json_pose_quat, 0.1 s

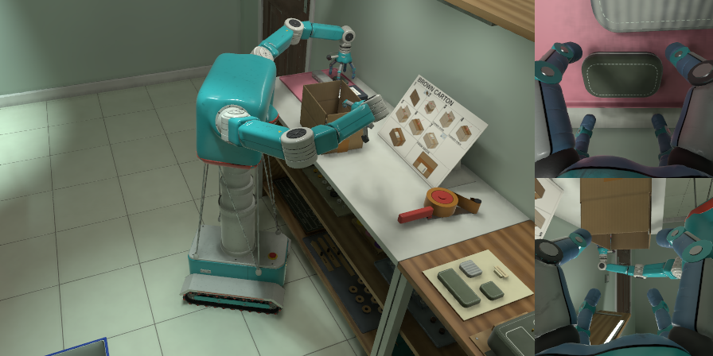R 452 -122 281, -18 79 -58, -78 24 57, 85, tips 0 -49 123, 49 0 123, 0 49 123, -49 0 123. L 426 693 50, 0 1 -100, -97 26 0, 105, tips 0 59 124, 59 0 124, 0 -59 124, -58 0 124. Base. Camera 313 -1585 1112, -9 78 -61, 99 13 2
{"right": {"position": [0.452, -0.122, 0.281], "rotation": [0.127, -0.432, 0.777, 0.439], "gripper": 0.085, "thumb": [0.000, -0.049, 0.123], "index": [0.049, 0.000, 0.123], "middle": [0.000, 0.049, 0.123], "ring": [-0.049, 0.000, 0.123]}, "left": {"position": [0.426, 0.693, 0.050], "rotation": [0.003, -0.609, 0.793, 0.004], "gripper": 0.105, "thumb": [0.000, 0.059, 0.124], "index": [0.059, 0.000, 0.124], "middle": [0.000, -0.059, 0.124], "ring": [-0.058, 0.000, 0.124]}, "base": [0.000, 0.000, 0.000]}

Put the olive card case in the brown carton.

{"right": {"gripper": 0.086}, "left": {"position": [0.426, 0.694, 0.032], "thumb": [0.000, 0.059, 0.123], "index": [0.059, 0.000, 0.123], "middle": [0.000, -0.060, 0.123], "ring": [-0.059, 0.000, 0.124]}}
